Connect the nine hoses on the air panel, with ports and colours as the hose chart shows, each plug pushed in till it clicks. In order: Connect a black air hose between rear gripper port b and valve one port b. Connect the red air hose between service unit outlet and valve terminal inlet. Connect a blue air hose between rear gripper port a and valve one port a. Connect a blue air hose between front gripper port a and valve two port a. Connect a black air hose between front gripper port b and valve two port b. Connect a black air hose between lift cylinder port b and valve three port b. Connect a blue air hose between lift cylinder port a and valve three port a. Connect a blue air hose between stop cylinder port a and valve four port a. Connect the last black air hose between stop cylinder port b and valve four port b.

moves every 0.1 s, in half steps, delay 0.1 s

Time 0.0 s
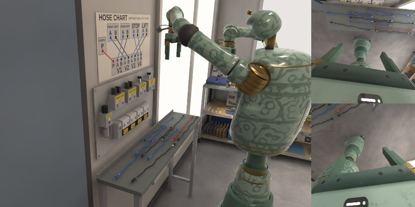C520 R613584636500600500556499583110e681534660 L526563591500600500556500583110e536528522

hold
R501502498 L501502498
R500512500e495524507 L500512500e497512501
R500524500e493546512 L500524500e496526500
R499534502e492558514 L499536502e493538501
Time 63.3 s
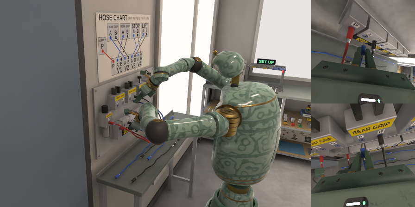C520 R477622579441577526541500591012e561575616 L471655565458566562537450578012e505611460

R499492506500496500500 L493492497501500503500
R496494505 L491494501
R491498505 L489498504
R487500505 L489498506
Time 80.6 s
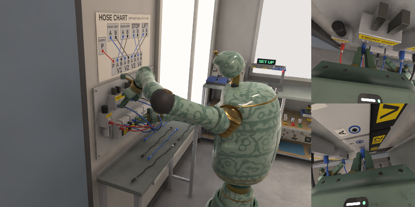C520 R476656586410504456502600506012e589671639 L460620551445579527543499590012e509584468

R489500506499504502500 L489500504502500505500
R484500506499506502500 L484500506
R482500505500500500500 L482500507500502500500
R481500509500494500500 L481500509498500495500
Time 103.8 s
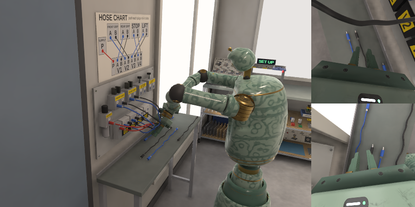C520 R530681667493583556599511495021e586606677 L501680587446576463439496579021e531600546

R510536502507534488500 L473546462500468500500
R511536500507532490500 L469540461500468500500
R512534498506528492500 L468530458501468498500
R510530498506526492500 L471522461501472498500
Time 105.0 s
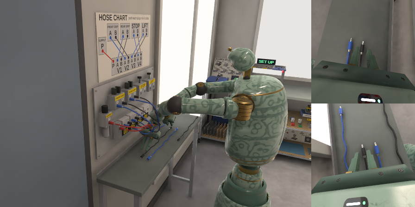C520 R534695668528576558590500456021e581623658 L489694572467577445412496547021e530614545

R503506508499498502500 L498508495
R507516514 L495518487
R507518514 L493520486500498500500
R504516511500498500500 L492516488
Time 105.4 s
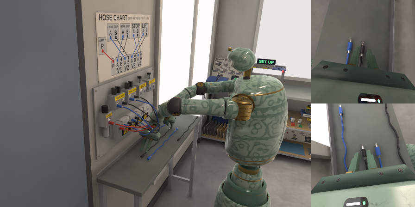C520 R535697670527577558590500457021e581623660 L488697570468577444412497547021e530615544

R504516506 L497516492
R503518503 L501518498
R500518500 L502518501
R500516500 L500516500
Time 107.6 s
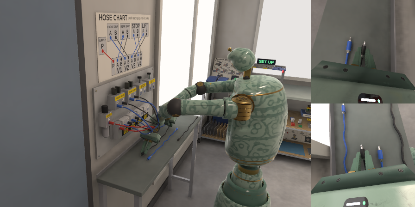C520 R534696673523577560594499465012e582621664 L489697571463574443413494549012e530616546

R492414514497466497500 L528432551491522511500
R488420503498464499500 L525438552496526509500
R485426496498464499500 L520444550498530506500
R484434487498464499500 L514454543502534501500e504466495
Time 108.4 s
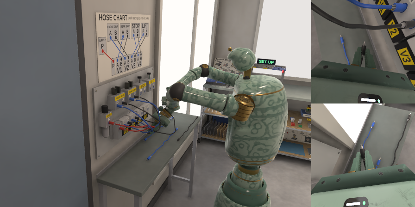C520 R528665672491578562599497517012e588594676 L497674591436568464443489581012e532598550

R486446472497466501500 L506476537504538495500
R487446470500466500500 L506476537506536496500
R487448470500466500500 L507478535507536494500
R486450468499466502500 L508478536507538494500
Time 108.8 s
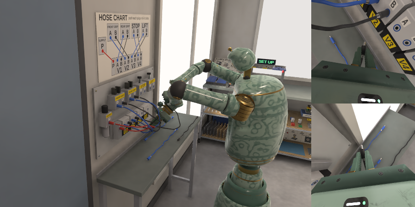C520 R525653666475578557591498542012e591586677 L498669600431571486467487594012e532594545

R485448470499468502500 L508478536506538496500
R485448470499468502500 L507478535506536496500
R487450470499466502500 L504478530504536495500
R485448470499466502500e515488515 L502476527506538496500
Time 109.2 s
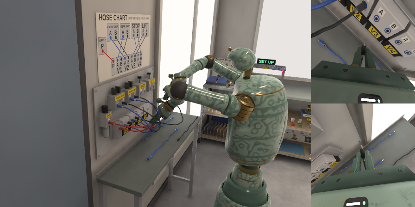C520 R521642659461578549578499563012e595580678 L499664608433574508494484598012e532593538

R482448471499466502500 L499478523507536494500
R476450475499468502500 L492478518507536494500
R475452478501468503500 L486480512508536497500
R473458482501472503500 L483482504507532499500
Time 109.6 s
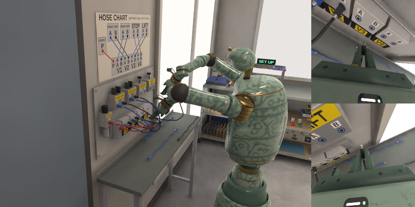C520 R517631653450578537559500581012e598577680 L499660613441575529520480596012e532594529

R473464486499476502500 L481486498507526499500
R479476493499484502500 L483490499504518500500
R486486496499490502500 L488494497504510500500
R494492498 L496496498
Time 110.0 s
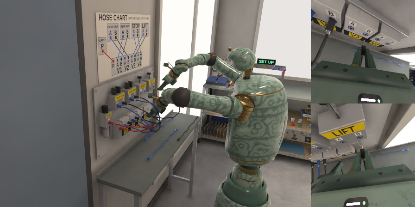C520 R511624650443577528544500590012e598576681 L495657613449574543539475589012e533596521

L499496497500502500500
hold
hold
L502500501
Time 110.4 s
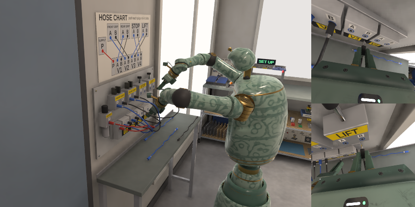C520 R510623650442577527542500591012e598576681 L494656613450574545541474588012e533597520

hold
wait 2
R500494504 L497494497
R501490509 L495488496501500503500
R501488509 L494488498
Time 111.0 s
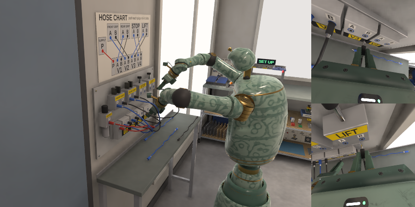C520 R510622650442577527542500591012e598576681 L494656613450574545541474588012e533596520

R499490506 L494490499
R496496505 L491494501
R491498505 L490498502
R489500506 L489500506
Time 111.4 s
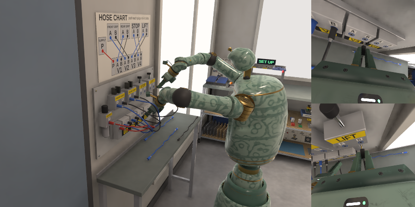C520 R510621652442577527542500591012e599576681 L492654613449573545541474587012e533596519

R487498505501498503500 L488498508
R487498505 L488498508
R487498505 L486498507
R487498505 L489500506
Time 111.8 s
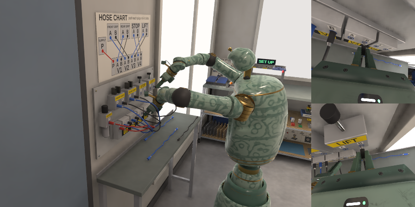C520 R507621653442577527542500591012e598577681 L490654614449573545541474588012e533596521

L491500505501500503500
hold
hold
R492500503500500504500 L491500505503500503500
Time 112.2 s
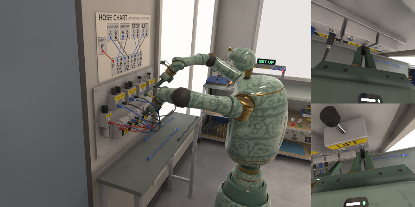C520 R506621653442577527542500591012e597577680 L489654614449573545541475588012e533596522

R487500505502500505500 L486502507
R483498508500500500500 L483500508500500500500
R482498507498500495500 L483500508498502495500
R478498510 L478500510
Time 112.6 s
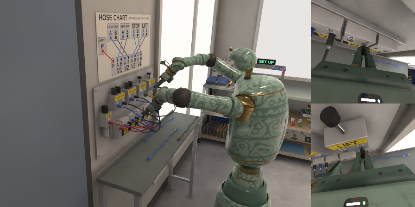C520 R506621654442577527542500591012e597578680 L488654615449573545541474588012e533597522

R474500510501498507500 L475502513502500505500
R468502513 L472502514
R471500512 L473502512
R470500513 L472502514
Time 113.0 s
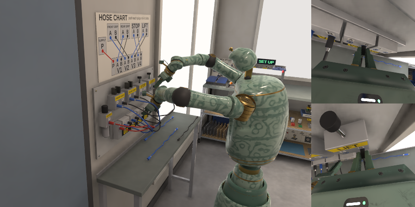C520 R505621654443578526542500591012e596579679 L487654615450574545541475588012e532597524

hold
hold
hold
R483500508 L483500508
R497498503 L495498502
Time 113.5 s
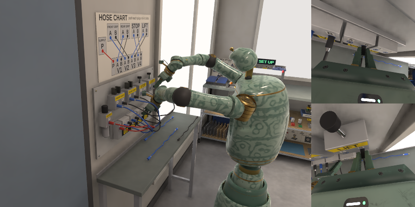C520 R505621654444579526542500591012e595579678 L487654615451575545541475588012e532597524

R503498499 L503498499
R507498499 L505498498
hold
L505496498
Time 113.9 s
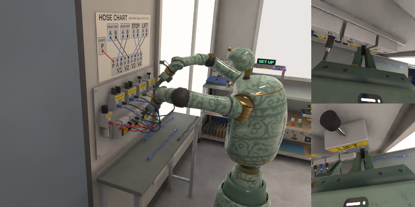C520 R505621654441577526542501591012e597578681 L487654615449573545541474587012e532597522

hold
hold
R505496498501502498512 L505496498500500500512
R504496500 L503496499
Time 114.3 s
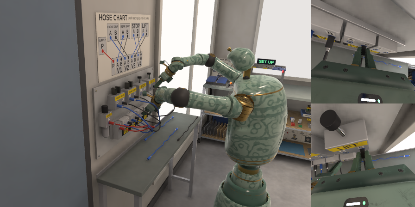C520 R505621654442577526542501591024e597578680 L487654615449573546541474587021e533597522

hold
hold
hold
hold
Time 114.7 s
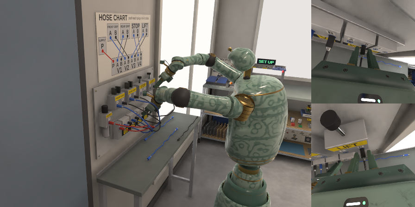C520 R505621654442577527542500591024e597577680 L487654615449573546541474587024e533597522

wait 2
R508492497499498502500 L509492495
R514484493 L516480489
R519478491 L522458483
R520480489 L528440481
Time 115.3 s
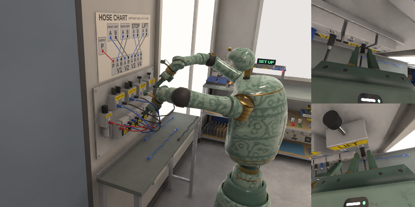C520 R506619653441577526541501591024e598576681 L489652614449573546541474587024e533595520

R514486493 L527424483
R507492499 L525416487500498500500
R505496504 L527412488
R509500510500504500500 L532412487498496499500
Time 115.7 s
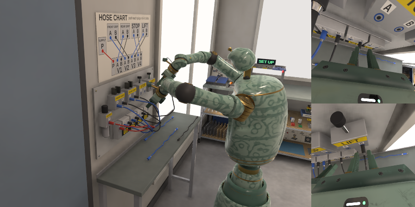C520 R509616652441576526541501591024e600574681 L494637610449573546541474587024e537588515

R520502524500510500500 L545418482496488500500
R529508539500516500500 L559426480493482501500
R537518551500524500500 L574440475490474502500e535432509
R542530553500530500500 L584454471488468502500e540426517
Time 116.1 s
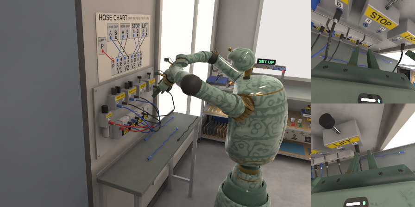C520 R513617657443577530547501588024e602573684 L504619607445573540534476591024e542578513

R542544549500532500500 L586474467488464502500
R540556543499532497497 L586496467488464502497
R536564537499532497500 L579520469487464501500
R534568532498532499500 L574538471487464501500
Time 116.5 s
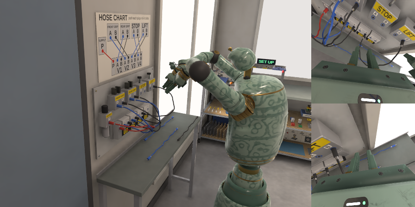C520 R522626668451577542566502575021e605574689 L522613600436575519511484598021e550563518

R535572530498532499500e487530510 L567558470487462501500
R536574528499532497500 L559572469487462501500
R535576524499534497500 L546586470488464502500
R533576521500534500500 L533594469488466502500
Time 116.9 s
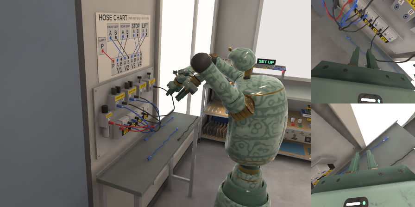C520 R529642674463578551582502557021e603580691 L536625594434575494484493599021e553558532

R531576518500534500500 L521600467490466502500
R530576517498534499500 L511602470491468505500
R527572514498532499500 L501600472493472506500
R528570512500530500500 L492600473494474504500
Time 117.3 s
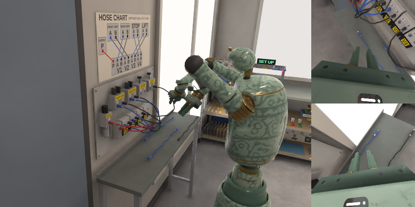C520 R536659679477578558594502534021e599587690 L541646587436571472460500592021e548565551

R527568509500530500500 L484600471496474505500
R525566508500530500500 L478600471498474506500
R522562505500528500500e483552495 L471596472499476506500
R520560500500528500500 L465592470499478506500
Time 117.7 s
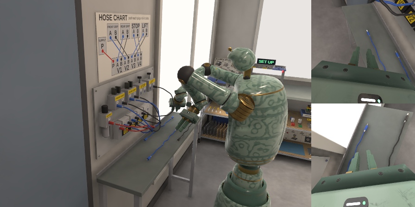C520 R542674681491578562599502511021e594597689 L537668581440567457442501582021e541581562

R517556490500530500500 L453582469500476504500
R515552480501534498500 L441574466503474503500e472564473
R508544466501534498500 L427558467506474501500e472554453
R502536455501534498500 L417542471510474498500
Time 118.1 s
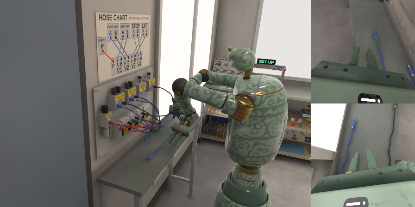C520 R545687679506578563599502488021e590607685 L527687574447565446428499569021e535597562

R498528449501530498500 L414524476513476495500
R492520447501526498500 L417512482514478493500
R493514451501520498500 L428504486514482493500
R492508462500516500500 L441500490514488493500e492514457
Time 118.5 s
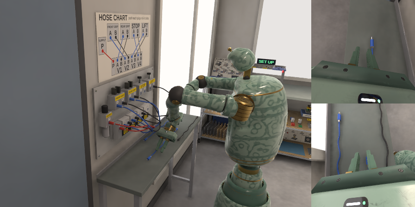C520 R545693669522577560594501465021e584616673 L509694568460571442416497554021e531603550

R496506474500510500500 L459498493511492496500e494516463
R496502483500506500500 L476498496507496499500e496514474
R499500491 L490498498503498499500
hold
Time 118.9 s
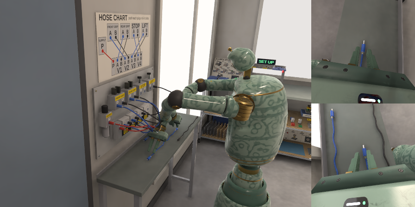C520 R543695663527577558590500457021e582619666 L499695566467576444412496547021e530606543

hold
hold
hold
R506508507 L496508494
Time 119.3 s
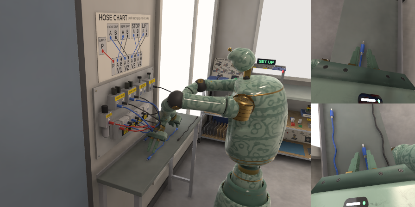C520 R543695662527577558590501457021e582619665 L499694566467576444412496547021e530607543

R510516513 L492516488
R510516513 L493516486501502498500
R509514510500498500500 L495514487
R506516507 L499516493
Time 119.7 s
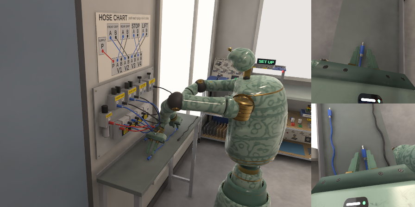C520 R545698664527577558590500457021e583620667 L498697565467577445412497547021e530608542

R501518503 L501518498
R500518500 L500518500
R500516500 L500516500
L502510501
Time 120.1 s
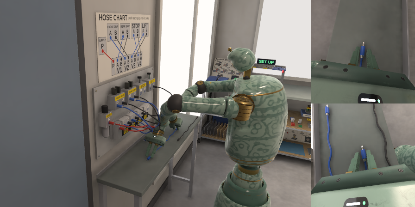C520 R545702665527577558591500458021e583623668 L497701564467577445412497548021e529611542

L502502501
R501500498500500500500
R501500498500500500479 L502500501502500501479
hold
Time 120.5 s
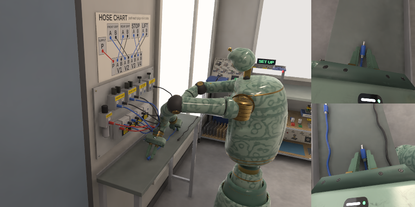C520 R545703665527577558591500457021e583624667 L497702564467577445412497548021e529612542

hold
hold
hold
hold
R503494503 L508490501495502502500
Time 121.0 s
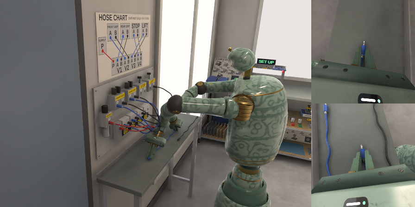C520 R545703665527577558591500458012e583624667 L497702564467577445412496548012e529612542

R506486507500498500500 L517478501491504507500
R509476510499494502500 L533462503484506513500
R512468512500492504500 L548450505478508517500
R516460518500490504500 L562444507472512519500
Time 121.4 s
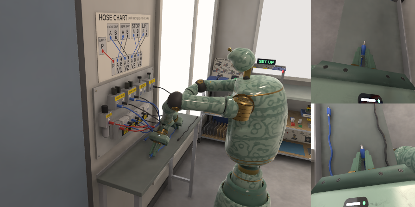C520 R546699667524577559592501461012e583621670 L502697564460570440414495551012e530608545

R517458521500488504500 L573442507470514520500
R518458523500486504500 L582444511472514519500
R518456523499484502500e522462544 L588448512475514513500
R517454522499482502500 L593448512476516509500
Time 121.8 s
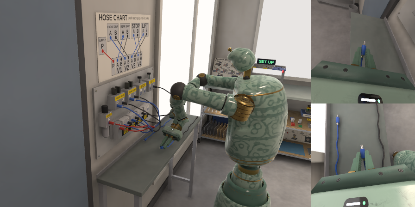C520 R550689672514578561596505472012e588610682 L521684567443549434422495563012e536598564

R514452519498478504500 L592446513477516508500
R509444515498476504500 L584440517481518503500e541470561
R502436510501472503500 L572430520483520499500e539458545
R496428500502470501500 L552418525487522494500
